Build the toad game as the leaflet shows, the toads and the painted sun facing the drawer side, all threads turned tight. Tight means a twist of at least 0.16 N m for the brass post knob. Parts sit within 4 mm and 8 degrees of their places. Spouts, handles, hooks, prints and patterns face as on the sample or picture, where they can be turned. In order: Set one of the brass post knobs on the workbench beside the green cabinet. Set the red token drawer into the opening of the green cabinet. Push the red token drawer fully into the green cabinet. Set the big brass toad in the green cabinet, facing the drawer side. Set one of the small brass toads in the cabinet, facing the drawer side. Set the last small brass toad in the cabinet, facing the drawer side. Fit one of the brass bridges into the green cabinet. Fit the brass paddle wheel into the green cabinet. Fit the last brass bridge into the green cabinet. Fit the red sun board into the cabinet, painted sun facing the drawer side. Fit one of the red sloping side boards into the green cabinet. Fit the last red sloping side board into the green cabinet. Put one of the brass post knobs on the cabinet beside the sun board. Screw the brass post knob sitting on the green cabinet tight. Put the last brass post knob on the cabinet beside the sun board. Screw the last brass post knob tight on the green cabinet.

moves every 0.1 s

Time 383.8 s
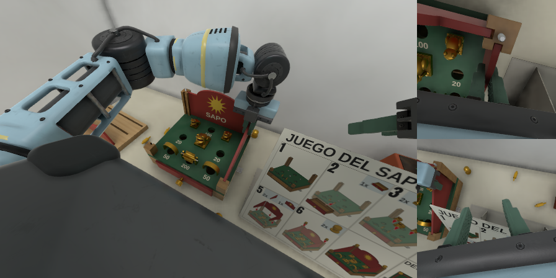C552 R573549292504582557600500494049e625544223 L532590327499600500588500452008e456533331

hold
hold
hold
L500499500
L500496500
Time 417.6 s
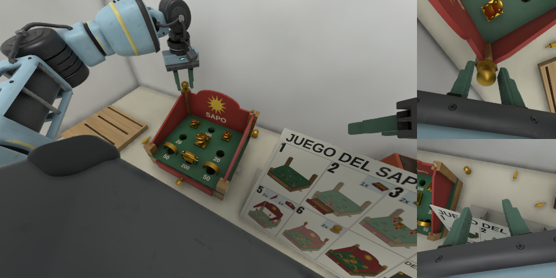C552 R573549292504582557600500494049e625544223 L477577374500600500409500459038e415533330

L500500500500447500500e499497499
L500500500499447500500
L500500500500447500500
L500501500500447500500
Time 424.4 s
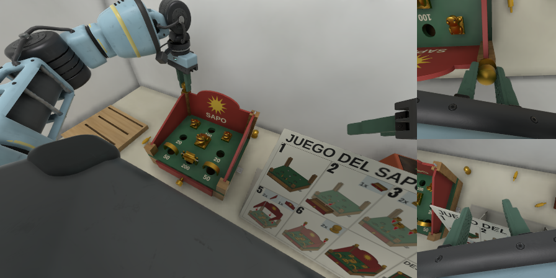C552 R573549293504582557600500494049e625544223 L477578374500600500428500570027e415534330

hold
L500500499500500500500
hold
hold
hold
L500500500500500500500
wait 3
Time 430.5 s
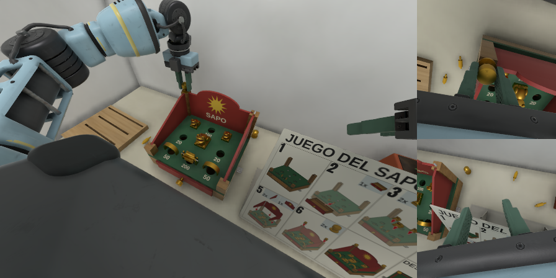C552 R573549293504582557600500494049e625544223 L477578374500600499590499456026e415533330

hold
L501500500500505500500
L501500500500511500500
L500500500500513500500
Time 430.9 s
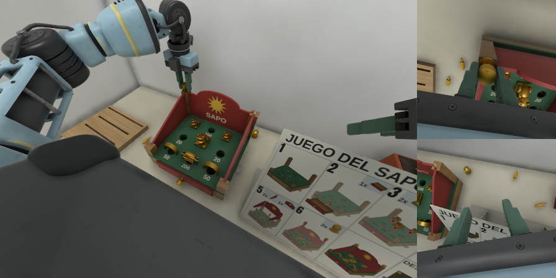C552 R573549293504582557600500494049e625544223 L477578374500600499585499447026e415533330

L500500500500513500500
L500500500500513500500
L501500500500513500500
L501500500500508500500
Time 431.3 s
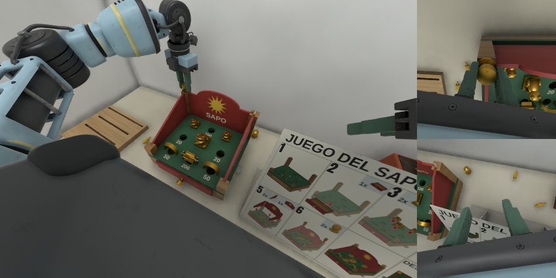C552 R573549293504582557600500494049e625544223 L477578374500600499574499433026e415533330

hold
L501500500500501500500
hold
L501500500500502500500
L501500500500505500500
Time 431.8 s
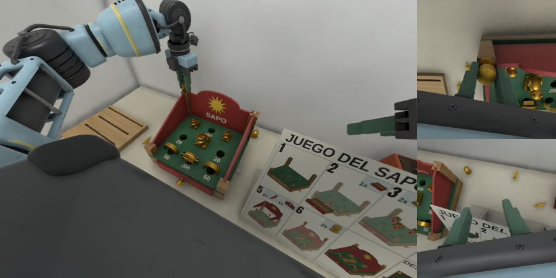C552 R573549293504582557600500494049e625544223 L477578374500600499572499431026e415533330

L501500500500508500500
L501500500500509500500
L501500500500509500500
L501500500500507500500
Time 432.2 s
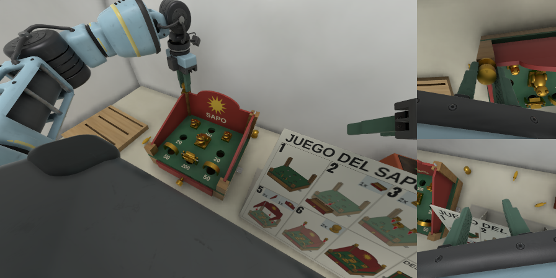C552 R573549293504582557600500494049e625544223 L477578374500600499565499424027e415534330

hold
hold
R505501502500498500500e502504499 L500500500500503500521e501505500
R512502504499496500494e504506494 L500499500
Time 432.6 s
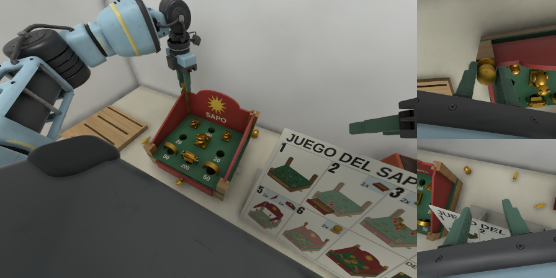C551 R574548293502582557600500496047e625543222 L477577374500600499564499423037e415533329

R522503507499494500500e506508487 L500496500
R531502511499491500500e506508483 L500490500
R538506513498488500500 L500487499
R541506514498487500500 L500481500
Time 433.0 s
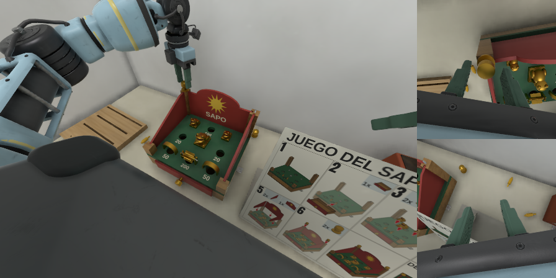C552 R588550297494584554599500511043e628547216 L477572374500600499563499422047e415532329

R538506513498488500500 L500479500
R532505511499490499500 L500480500
R522504508500493499500 L500485500
R513502504500496499500 L500492500
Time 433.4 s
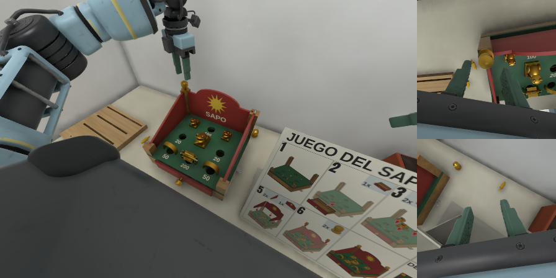C552 R600552301487585552597500524043e628549213 L477565374500600499563499422047e417528329

R506501502 L500497500
hold
hold
hold
R499496500 L500496500501500500500
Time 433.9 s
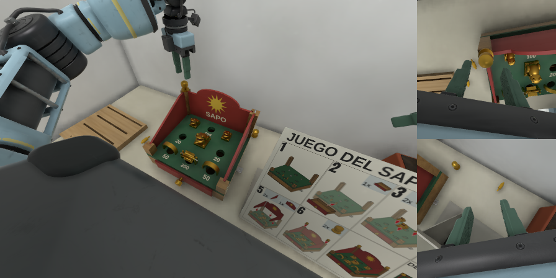C552 R601552302487585552597499525043e628549213 L477564374500600499563499422047e417528329

R499487499e498492502 L499487500e501499500
R500478499e496485502 L499478500501500499500e504497500
R500474500501500500500e495480500 L500476500e505491499
R500480500e495480498 L500481499e506489498
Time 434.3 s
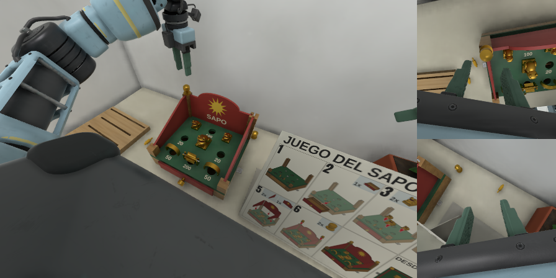C552 R603550304487584552597499525043e628549216 L478562376501600501563500422047e420532331

R500489500499500500500e495484497 L501488500e506491497
R501499501 L500499501499500501500e507500500
R501505502 L500505501
hold
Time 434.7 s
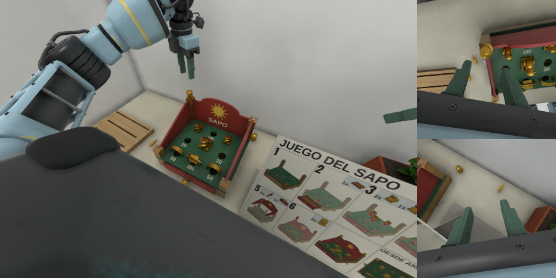C551 R604554307487585551597500525043e629553218 L480567379500600500563500422047e424538334

R500497500500500500500 L500497500
hold
hold
R499499500e503492494
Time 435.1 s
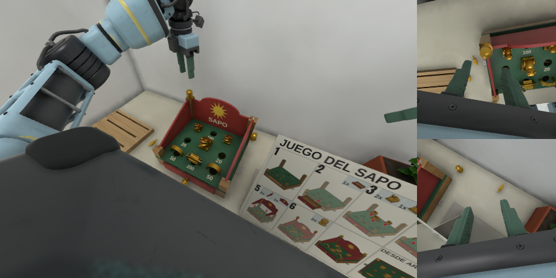C551 R604554307487585551597500525043e629552219 L479566379500600500563500422047e423538334

Re505482489
Re505478487
Re504478488
Re504479487
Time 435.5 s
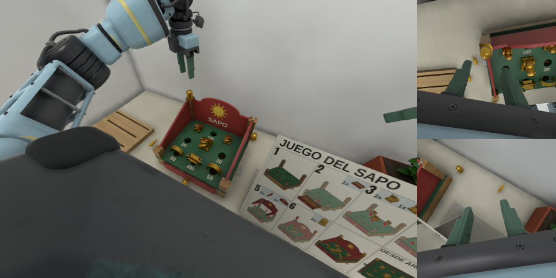C551 R604554307487585551597500525043e631544214 L479566379500600500563500422047e423538334

Re503479488
Re501479491
Re500479492
Re500481491
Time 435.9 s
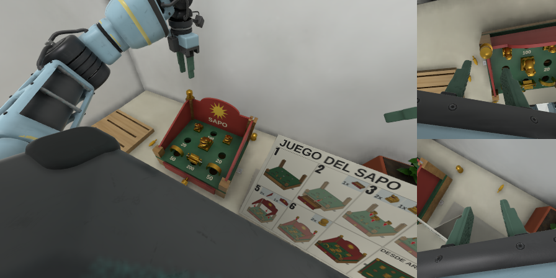C551 R604554307487585551597500525043e631534210 L479566379500600500563500422047e423538334

Re499481493
Re498479494
R500499500e498480493
Re497481494 Le500499500
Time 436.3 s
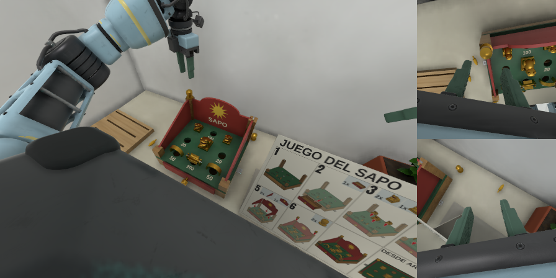C552 R604554307487585551597500525043e630526207 L479566379500600500563500422047e423538334

Re496480494
Re495479495
Re495480494
Re494481496
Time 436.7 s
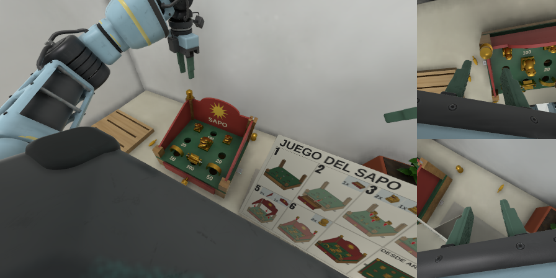C552 R604554307487585551597500524043e628517204 L479567379500600500563500422047e423538334

Re493479496
Re492479497
Re492480497
hold
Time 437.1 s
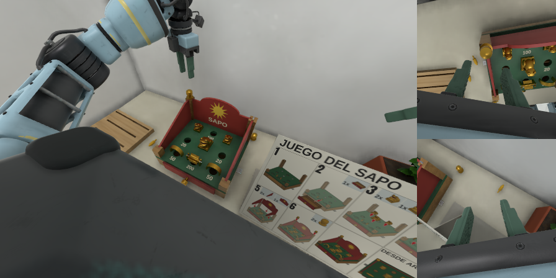C552 R604554307487585551597500525043e625508203 L479566379500600500563500422047e423537334

hold
hold
hold
B500500501
B500500509
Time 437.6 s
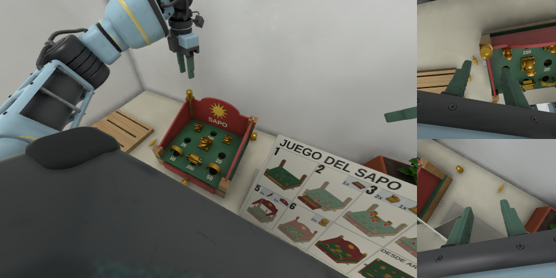C552 R604554307487585551597500525043e625508203 L479566379500600500563500422047e423537334

B500500522
B499501537
B499501550
B499501561
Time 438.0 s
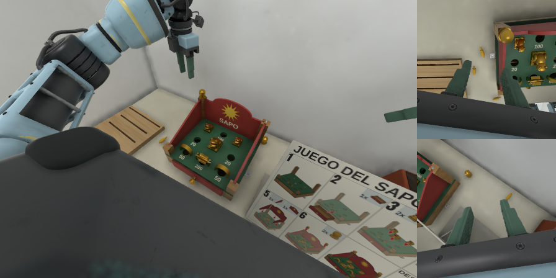C552 R604554307487585551597500525043e625508203 L479566379500600500563500422047e423537334

B499502568
B498502571
B498501572
B499501570
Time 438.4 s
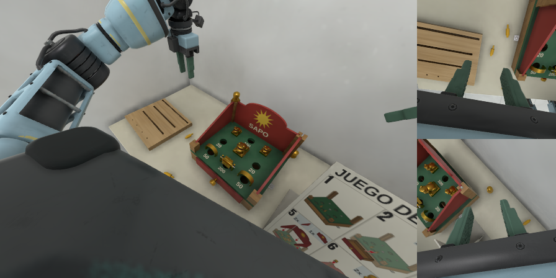C552 R604554307487585551597500525043e625508203 L479566379500600500563500422047e423537333

B499501564
B499501554
B499501542
B500501529
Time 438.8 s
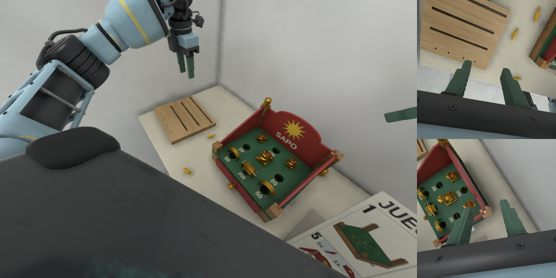C552 R604554307487585551597500525043e625508203 L479566379500600500563500422047e423537334

B500500514
hold
hold
hold
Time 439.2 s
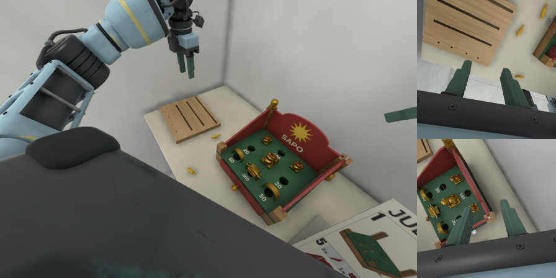C552 R604554307487585551597500525043e625508203 L479566379500600500563500422047e423537334

hold
R502505499
R506511498e505511498
R513519496e510523497
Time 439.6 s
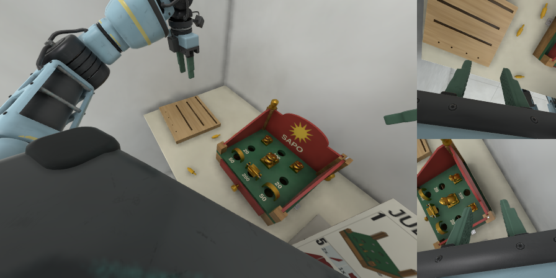C552 R606556306487585551597500525043e626510202 L479566379500600500563500422047e423537334

R518525494500499500500
R523528492
R523530492
R520533493500499500500
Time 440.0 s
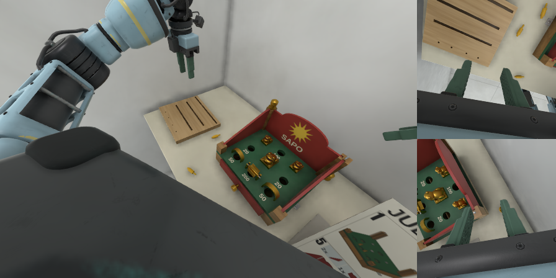C552 R614568303487585551597500526043e630519199 L479566379500600500563500422047e423538334

R516538495
R512544497
R508548498500499500500e503515501
R506550498e503516502
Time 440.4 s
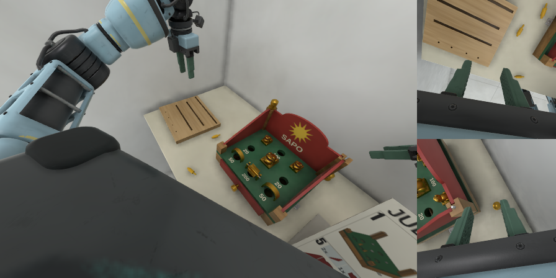C552 R620587302485585551596500527043e632527198 L479566379500600500563500422047e423537334

R506549498e502515505
R506551497500499500500
R506547499
R505550498
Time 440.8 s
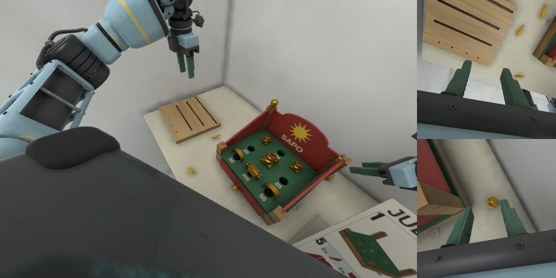C551 R622605301485585551596500528043e633535201 L479566379500600500563500422047e423538334

R504544501
R503536503500499500500
R501527504
R500515505e498503510
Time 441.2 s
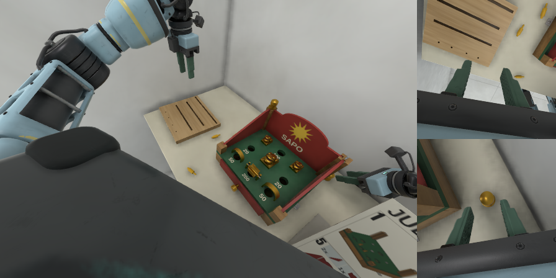C552 R623624301484585550596501529043e632542205 L479566379500600500563500422047e423537334

R499508504e499501506
Re500501502
hold
hold
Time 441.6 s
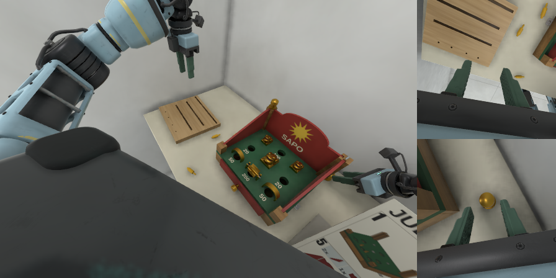C552 R623626302484585550596500529043e632542207 L479566379500600500563500422047e423537334

hold
R500504502
R499507504
R498512507
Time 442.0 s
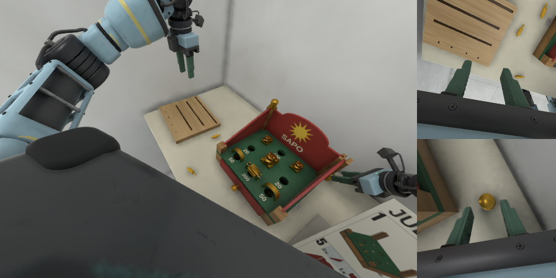C552 R623627303484585550596500529043e632543208 L479566379500600500563500422047e423537334

R498516509
R497517510
R498514508
R498509506
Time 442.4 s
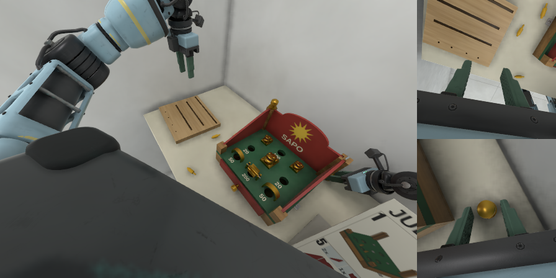C552 R622634307484585550596501529043e630546214 L479566379500600500563500422047e423537334

R499505503
hold
hold
R500500500500500499460
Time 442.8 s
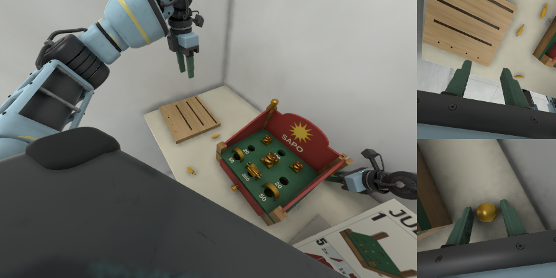C552 R621635308484585550596500529043e630547215 L479566379500600500563500422047e423537334

R500500500500500499460
R500500500500500500465
hold
hold
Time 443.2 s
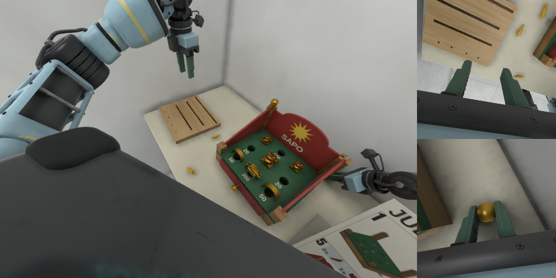C552 R622635308485585550596500529026e630547215 L479566379500600500563500422047e423537334

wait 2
R500497500
R500493500
R500485501500501500500
R500479500
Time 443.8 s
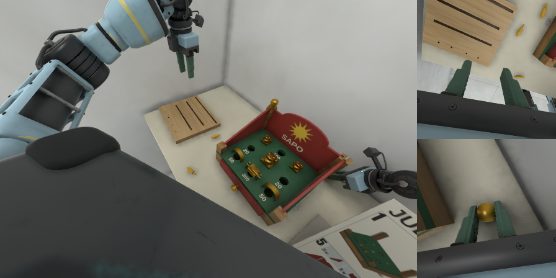C552 R622632308485585550596500529026e630545214 L479566379500600500563500422047e423537334

R500469500500502500500e502481492
R500462500500504500500e501475492
R500455500500506500500e501473490
R500452500500506500500e502481485
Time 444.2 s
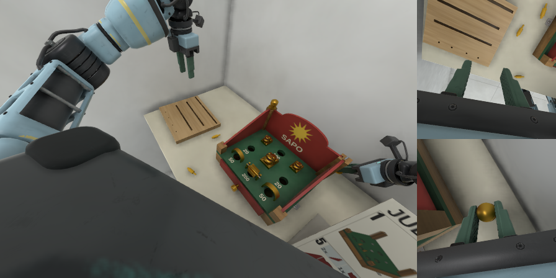C551 R622617308488585552597500523026e631536210 L479566379500600500563500422047e423537334

R501451499500507501500e502486484
R502447501500507500500
R500449500500507500500
R498451500500507500500
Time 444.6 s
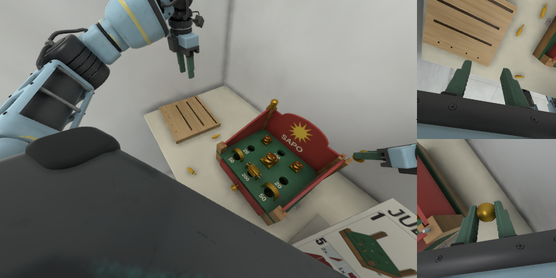C551 R622595308493585552599500513026e631529205 L479566379500600500563500422047e423537334

R494456499500508500500
R487464496500507500500
R476477493500507500500e496483497
R467488491500507500500e496484498
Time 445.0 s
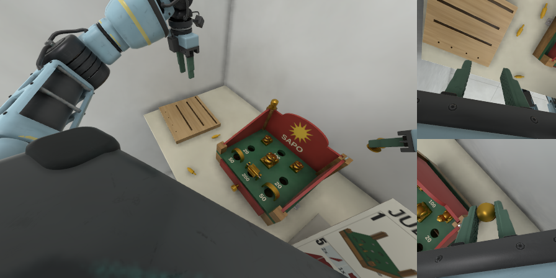C551 R616579306500585553600500501026e630521202 L479566379500600500563500422047e423537334

R465498491500506500500e496488503
R469505492500505500500e497494506
R479511495500503501500
R489514497
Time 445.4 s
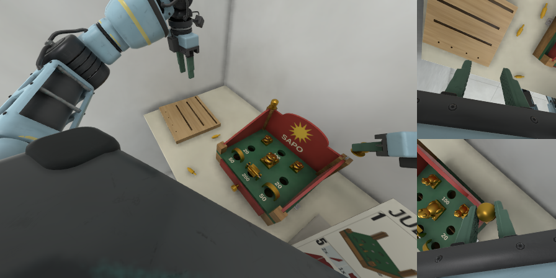C552 R604581303504585553600499494026e629518203 L479566379500600500563500422047e423537334

R495510499
R499507500
R500504500
hold
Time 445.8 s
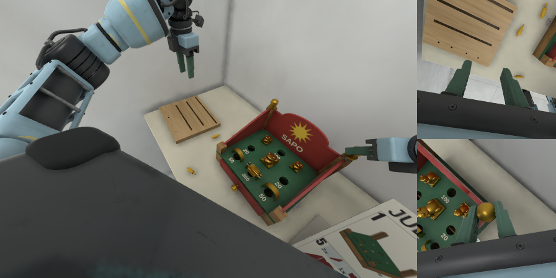C552 R602584303503585553600500494026e629519204 L479566379500600500563500422047e423537334

R500500500500501500500
hold
hold
R500501500499500500500
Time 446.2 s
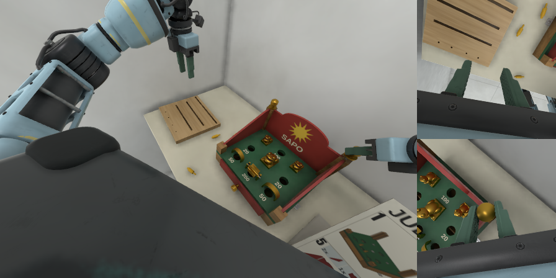C552 R602584303504585553600500493026e629519204 L479566379500600500563500422047e423537334

R499502499
R499504499
R500505500
R501506500
